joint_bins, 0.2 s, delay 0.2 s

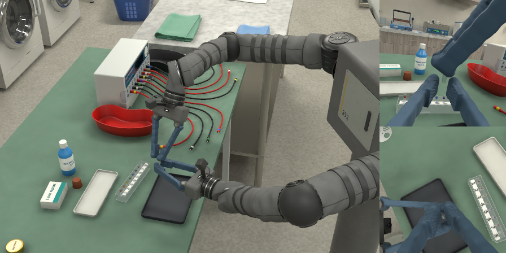R joints 77 43 -70 98 102 -86 36, 639 -148 164, 37 33 -87, 67 -75 0, 5. L joints 87 12 -128 92 -32 -58 -20, 634 -146 124, 67 -74 0, -74 -67 0, 13. Camera 819 1003 1130, -19 -78 -60, -97 24 -2

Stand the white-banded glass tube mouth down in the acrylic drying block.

124 132 132 118 132 131 108 13 125 138 132 141 127 127 119 27
